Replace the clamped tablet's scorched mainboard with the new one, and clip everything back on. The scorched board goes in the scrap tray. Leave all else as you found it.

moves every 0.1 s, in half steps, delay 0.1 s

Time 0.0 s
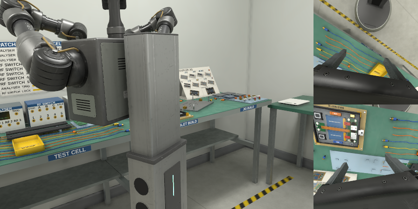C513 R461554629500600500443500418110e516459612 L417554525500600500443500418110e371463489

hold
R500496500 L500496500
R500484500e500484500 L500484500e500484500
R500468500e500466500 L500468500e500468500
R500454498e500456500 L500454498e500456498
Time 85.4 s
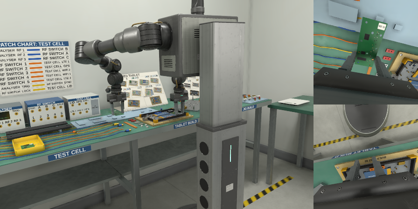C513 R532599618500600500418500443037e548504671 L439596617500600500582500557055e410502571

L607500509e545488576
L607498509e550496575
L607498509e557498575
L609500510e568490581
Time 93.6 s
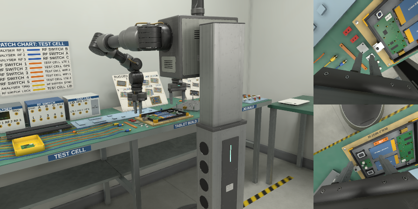C513 R532586641500600500407500463083e564488683 L469596615500600500593500462021e424491594

R538486598501540498500 L535500442498594499500
R538486598501540498500 L537502443498594499500
R538484598500538500500e581478517 L536506445500592500500e509530508
R538484598500538500500 L535512446500592500500e514540508
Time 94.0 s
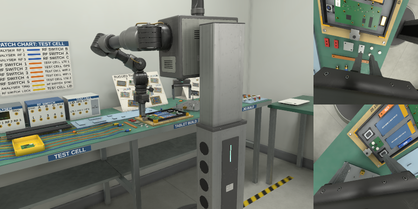C513 R540583662500600500400500492100e585484690 L476596603500600500547500412021e426492596

R534486591500536500500 L530526455500592500500
R532488583500534500500 L522542464498586499500
R523488563502524501500 L511544481500554500500
R514492542503516499500 L502536492500520500500e500542488
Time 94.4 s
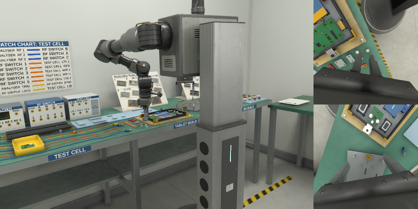C513 R548580682500600499402500519100e599480692 L482601593500600500483500402021e428502597

R507496519501508498500 L499520497e496526488
Le498514492
hold
hold
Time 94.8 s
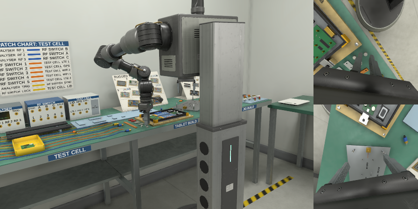C513 R550579687500600500404500526100e602480692 L483606592500600500474500404021e428508595

L500514500
L500526500
L500524500
L500512500
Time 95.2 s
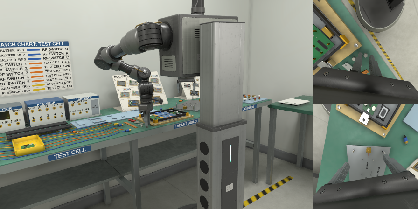C513 R550579687500600500403500526100e602480692 L483609592500600500474500403021e428510594

R500500500
L500502500
L500500500500500500479
hold
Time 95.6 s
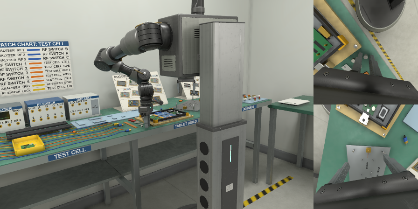C513 R550579687500600500403500526100e602480692 L483611592500600500474500403021e428512594

hold
hold
hold
hold
hold
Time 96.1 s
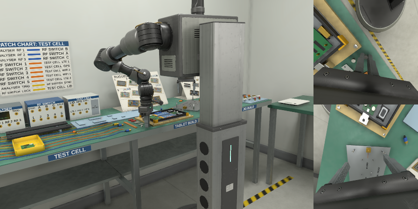C513 R550579687500600500403500526100e602480692 L483610592500600500474500403011e428512594

hold
L500484500
L502464501500504500500
L508446510500514500500
L516438524500524500500
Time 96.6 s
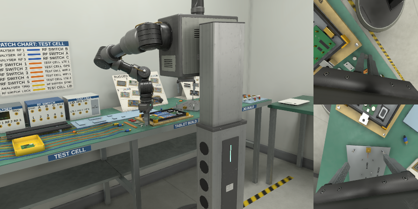C513 R550579687500600500403500526100e602480692 L483605592500600500472500404011e428509595

L531450545499530502500
L545470565499534502500e554462554
L553486579500536500500e560474551
L555498583500536500500
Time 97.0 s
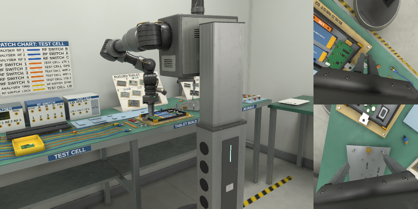C513 R550579687500600500403500526100e602480692 L490596603500600500450500413011e436499604

L552508576500534500500
L544516562501530498500
L525524539501520498500
L509528515500510500500
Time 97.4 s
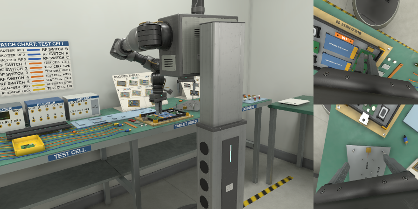C513 R550579687500600500403500526100e602480692 L501599618500600500431500427011e448498612

L501520503502504501500
hold
hold
hold
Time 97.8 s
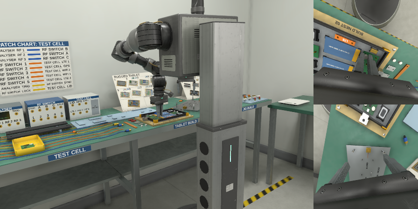C513 R550579687500600500403500526100e602480692 L501602619500600500429500429011e450501613

L501504498
L501506498
L500508500
L500510500
L500512500
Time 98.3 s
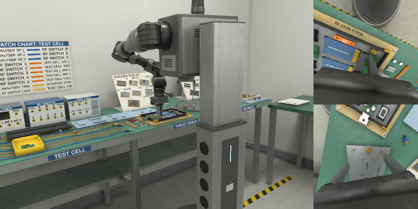C513 R550579687500600500403500526100e602480692 L501603619500600500429500429011e450502613

L500512500
L501514498
L501514498
L501518498
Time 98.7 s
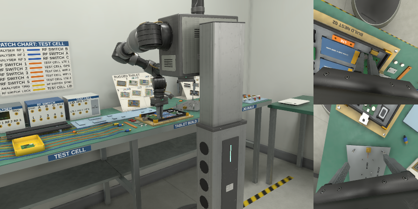C513 R550579687500600500403500526100e602480692 L501605619499600500429500429011e450504612

hold
L501506498
L501496498
hold
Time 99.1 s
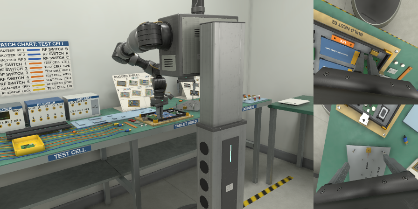C513 R550579687500600500403500526100e602480692 L501606619499600500429500429011e450504612

hold
hold
hold
L500500500
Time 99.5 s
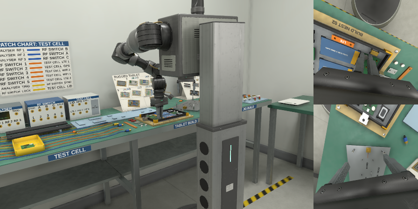C513 R550579687500600500403500526100e602480692 L501605619500600500429500429011e450504612

hold
hold
hold
L501500498500500500510
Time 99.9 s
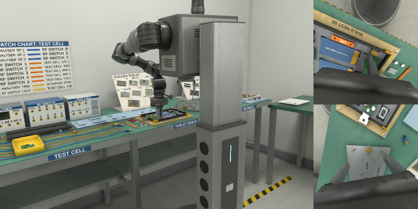C513 R550579687500600500403500526100e602480692 L501605619500600500429500429011e450504612

L501500498500500500506
hold
hold
L500498500
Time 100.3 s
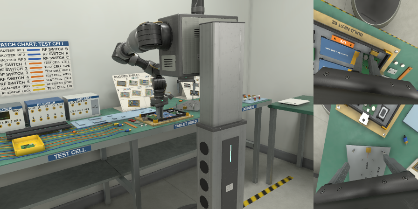C513 R550579687500600500403500526100e602480692 L501606619500600500429500429017e450504612

L500484500500496500500
L498466499500488500500
L482458487500470500500
L462458470500452500504
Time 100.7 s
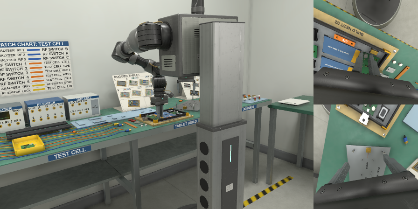C513 R550579687500600500403500526100e602480692 L501602619500600500432500427017e449502612

L440470452501436498500
L425488438500428500500
L420500432498424499500
L421506433498424499500
